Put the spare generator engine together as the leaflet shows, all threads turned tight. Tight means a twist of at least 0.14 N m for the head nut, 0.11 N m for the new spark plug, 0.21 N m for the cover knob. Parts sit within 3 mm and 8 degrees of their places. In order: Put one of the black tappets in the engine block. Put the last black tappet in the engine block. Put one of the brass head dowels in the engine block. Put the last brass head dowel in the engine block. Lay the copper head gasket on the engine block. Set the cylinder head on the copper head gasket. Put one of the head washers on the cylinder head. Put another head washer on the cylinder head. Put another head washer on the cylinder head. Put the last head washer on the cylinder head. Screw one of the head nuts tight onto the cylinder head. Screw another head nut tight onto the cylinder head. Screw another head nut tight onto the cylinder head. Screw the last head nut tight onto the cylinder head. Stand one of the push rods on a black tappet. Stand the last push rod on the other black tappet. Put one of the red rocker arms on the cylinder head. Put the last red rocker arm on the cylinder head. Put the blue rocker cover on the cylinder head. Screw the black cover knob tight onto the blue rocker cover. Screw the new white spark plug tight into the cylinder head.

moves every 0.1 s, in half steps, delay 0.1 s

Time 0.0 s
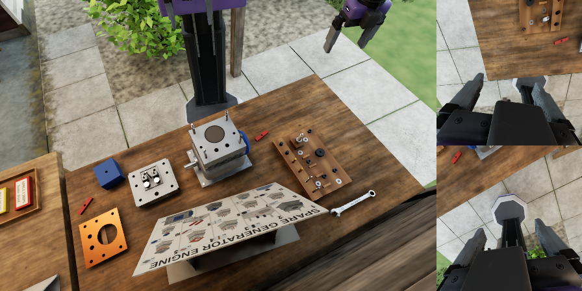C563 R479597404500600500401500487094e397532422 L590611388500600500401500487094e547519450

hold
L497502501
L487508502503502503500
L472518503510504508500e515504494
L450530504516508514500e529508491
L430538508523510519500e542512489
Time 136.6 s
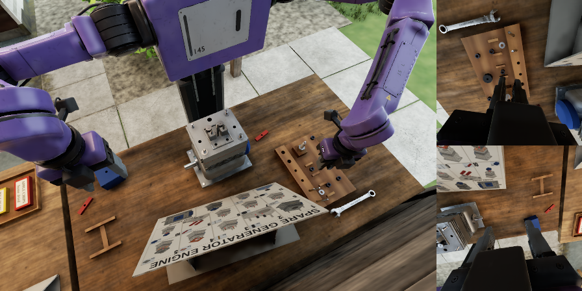C563 R438606288500600500409500459061e374577337 L575653309499600500400499493013e604568384

L547608444498450499500e466568450
L531600458498456499500e467562459
L517584474498464499500e472550469
L506558487498476499500e482532483
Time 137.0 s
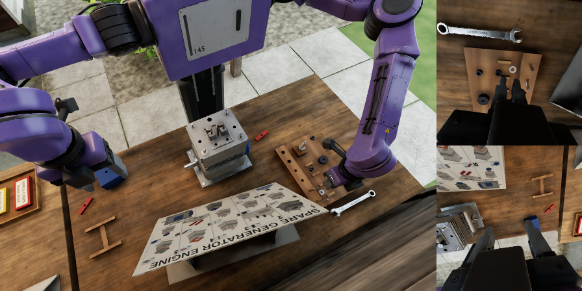C563 R438606288500600500409500459061e374576337 L583671301500600501406500465013e599579376

L500530494e489518488
L497510497498496499500e496508494
L498502499
hold
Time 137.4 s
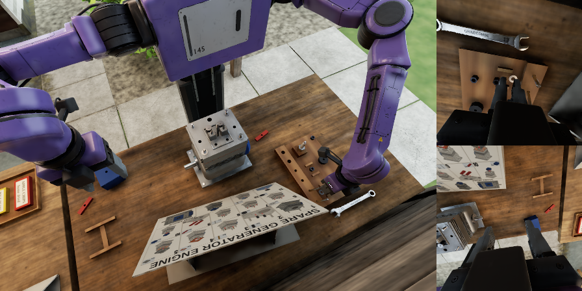C563 R438606288500600500409500459061e374577337 L584676300500600500409500458013e597584374

hold
L500510500
L500522500
L499530502
L500528500
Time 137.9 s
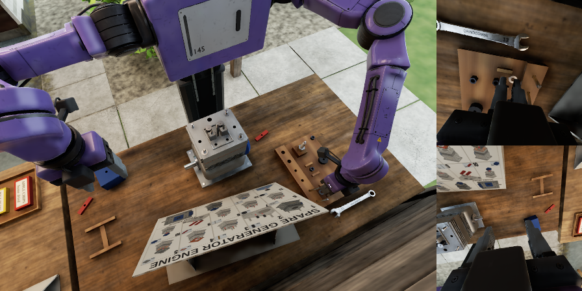C563 R438606288500600500409500459061e374577337 L584678300500600500409500458013e597584374

L500522500
L500514500
hold
hold
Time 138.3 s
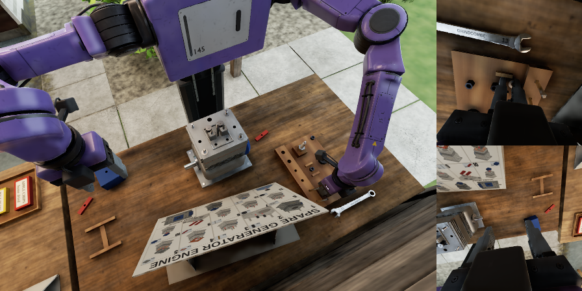C563 R438606288500600500409500459061e374577337 L584682300500600500409500458013e595587373

L500502500
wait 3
L505502504
L513502506500500500506
L518502508
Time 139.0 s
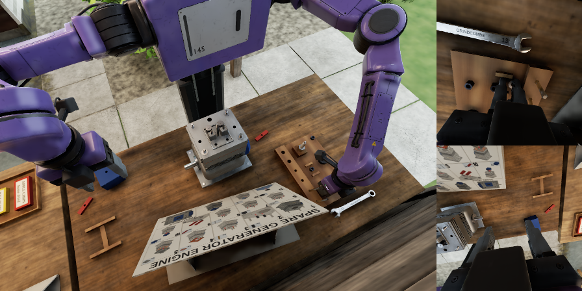C563 R438606288500600500409500459061e374577337 L584682300500600500409500458014e595587373

L520502509
L516502508
hold
hold
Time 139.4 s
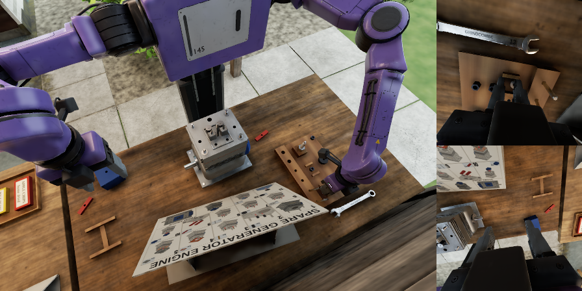C563 R438606288500600500409500459061e374577337 L587682301500600500409500458019e597586374

hold
L500490500
L500476500500500500509
L491466495e505486504
L483466494
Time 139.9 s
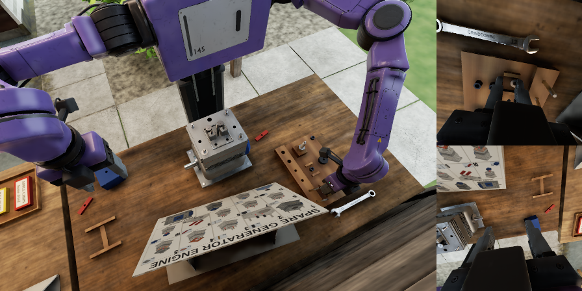C563 R438606288500600500409500459061e374577337 L587680301500600500409500458028e597585374

L481476494
hold
L496496499
hold
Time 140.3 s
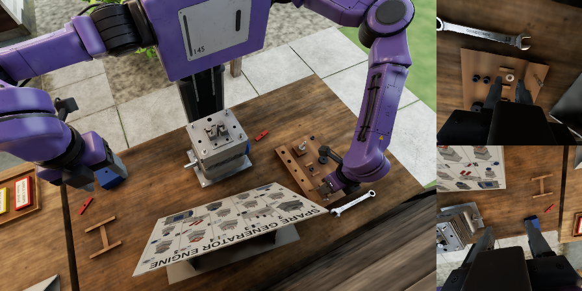C563 R438606288500600500409500459061e374577337 L584676300500600500409500458028e598583375

hold
hold
hold
L498512499
L499526497
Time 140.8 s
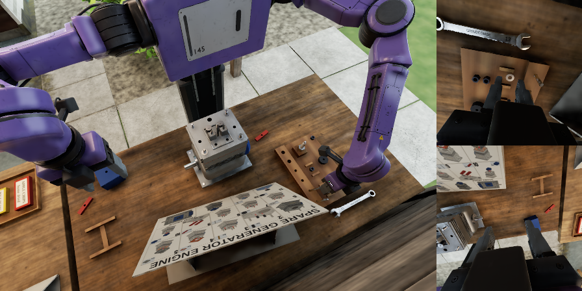C563 R438606288500600500409500459061e374577337 L584676300500600500409500458028e598583375

L498534499
L499532497
L500524500
L500514500
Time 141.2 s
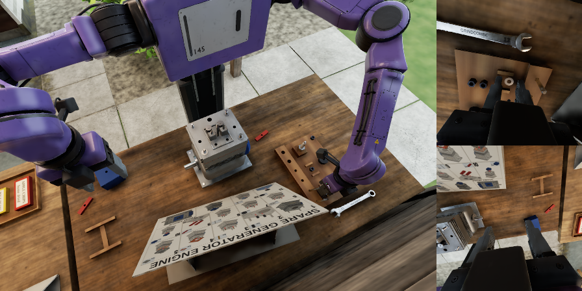C563 R438606288500600500409500459061e374577337 L584681300500600500409500458028e596586373

hold
hold
hold
L500502500501500498497
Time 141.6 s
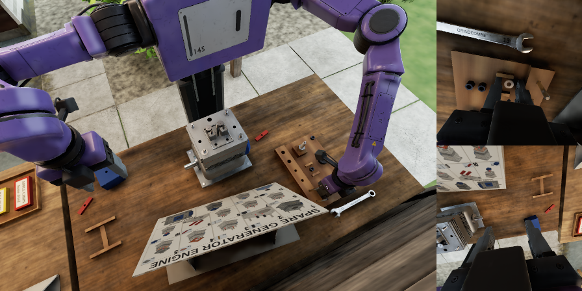C563 R438606288500600500409500459061e374577337 L584682300500600500409500458028e596587373

hold
L500500500500500500497
hold
L500500500500500500497
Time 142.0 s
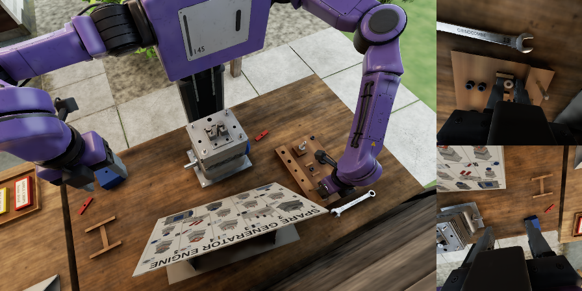C563 R438606288500600500409500459061e374577337 L584682300501600500409500458022e595587373

L500500500500500500500
L500500500500500500497
hold
L500502500500500500497
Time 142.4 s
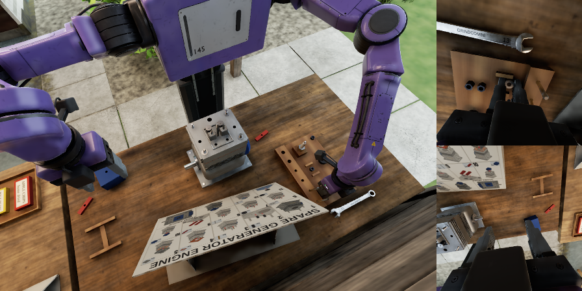C563 R438606288500600500409500459061e374577337 L584682300500600500409500458016e596587373

hold
L502502501500500500497
L502502501500500500497
L502502501500500500497
L500502500500500500497
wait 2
L500488500
L500470500500500500497
L500444500e514466513
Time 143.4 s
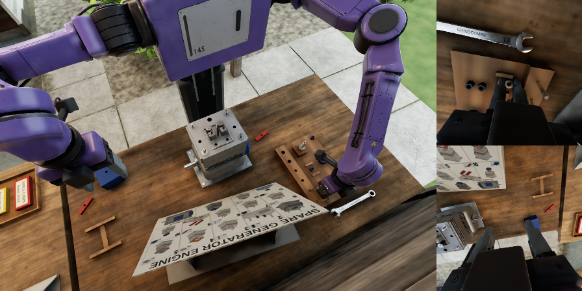C563 R438606288500600500409500459061e374577337 L584682300500600500409500458016e596587373

L499420504e519458517
L496396507e522444522
L490378509e521432526
L485368514e519428530
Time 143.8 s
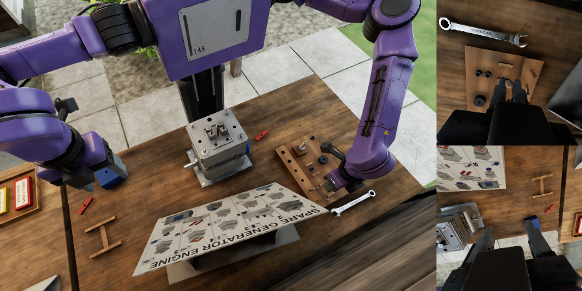C563 R438606288500600500409500459061e374576337 L584668301500600499409500458016e599580375

L478366520
L469368528
L461370533
L450376540e503428535
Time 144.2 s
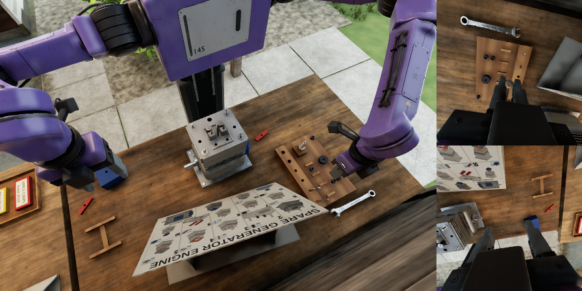C563 R438606288500600500409500459061e374577337 L580646304500600499409500458016e602567381

L442382546e501434534
L430392550e497438533
L421402553e490438528
L407414557e483442524
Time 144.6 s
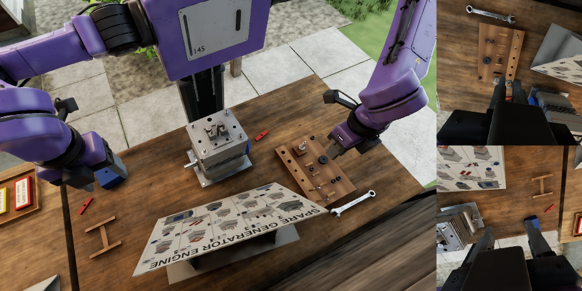C563 R438606288500600500409500459061e374576337 L570626312500600499409500458016e602555387

L397426560e477444518
L389440559e471448509
L383452559e466450501
L377468555e459456490
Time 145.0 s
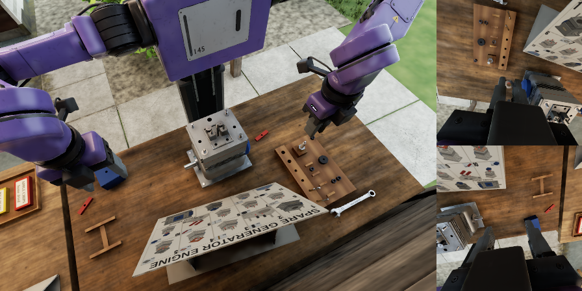C563 R438606288500600500409500459061e374577337 L553614321500600499409500458016e599546391

L372478551e450458481
L367490548e442462472
L365498543e433466467
L364506538e427472460
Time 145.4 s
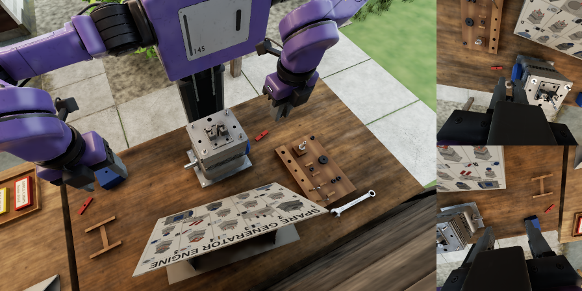C563 R438606288500600500409500459061e374576337 L532610330501600499409500458016e591538388

L366514534e418478455
L366520528e411486451
L366526522e406492449
L364534515e398502446
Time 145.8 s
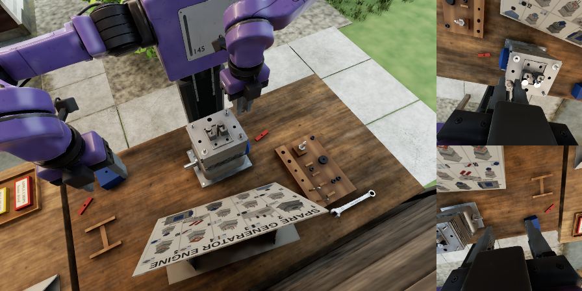C563 R438606288500600500409500459061e374576337 L509612336501600500409501458016e578534381

L365540511e393510449
L373544505e393518453
L384546500e400524459
L410542497e420526468
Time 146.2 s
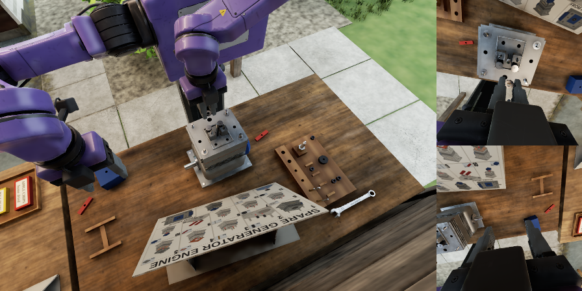C563 R438606288500600500409500459061e374577337 L487619338501600500409501458016e560534373

L437536498e445522477
L467524497
hold
hold
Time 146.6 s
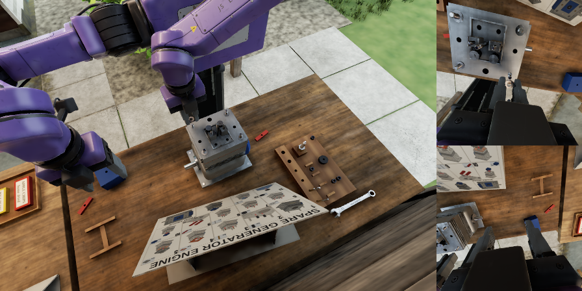C563 R438606288500600500409500459061e374576337 L477625337501600500409501458016e548538369

hold
hold
L500508500
L501518498
L501524498
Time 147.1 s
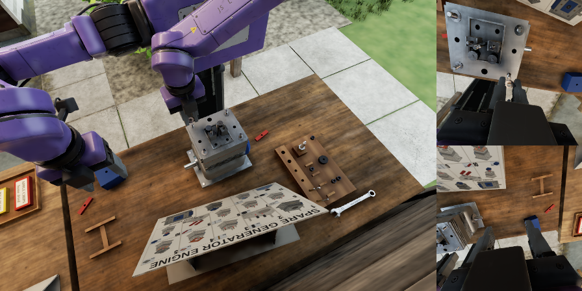C563 R438606288500600500409500459061e374576337 L477625337500600500409500458016e548538368

L501526498
L500522500
L500518500
L500512500
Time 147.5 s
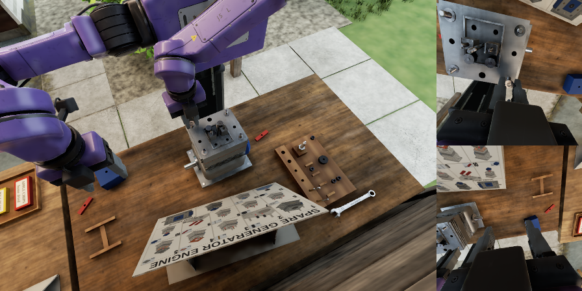C563 R438606288500600500409500459061e374576337 L477629337500600500409500458016e547540367

L502508501
hold
hold
hold
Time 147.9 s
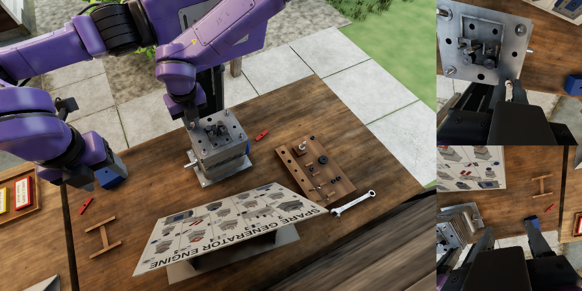C563 R438606288500600500409500459061e374576337 L477631337500600500409500458016e547540367

hold
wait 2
L500512500
L500522500e499514491
L500524500
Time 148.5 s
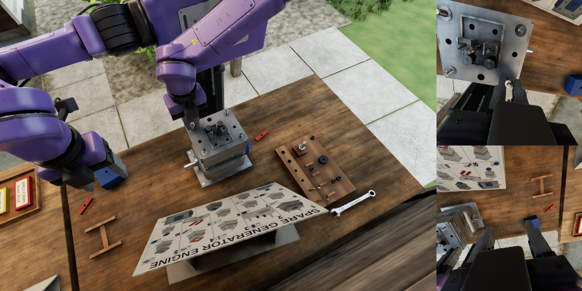C563 R438606288500600500409500459061e374576337 L477631337500600500409500458016e547540367

hold
hold
hold
L500500500500500500510
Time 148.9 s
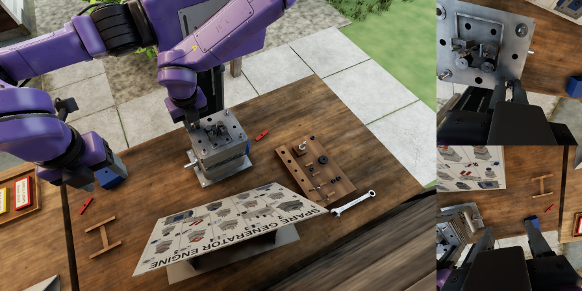C563 R438606288500600500409500459061e374577337 L477634337500600500409500458016e546542366

L500500500500500500509
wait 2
L500496500
L500480500
L503462503
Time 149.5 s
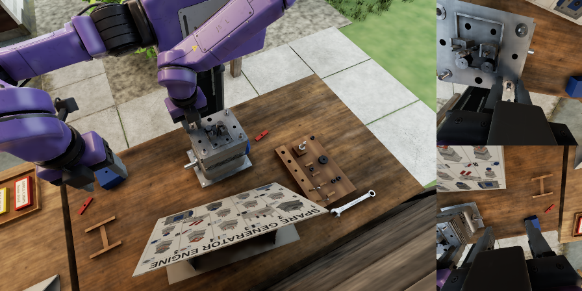C563 R438606288500600500409500459061e374577337 L477634337500600500409500458025e546542366

L523448514
L547446531e553462531
L578448544e581458541
L602456554e601462551
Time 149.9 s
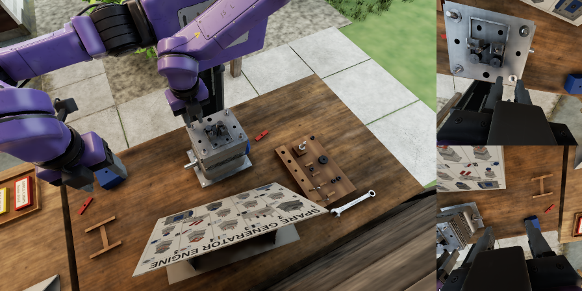C563 R438606288500600500409500459061e374577337 L480627339500600500409500458025e550538369

L622470557e615468560
L631484555e619480566
L636498549e620494569
L638512543e617506572
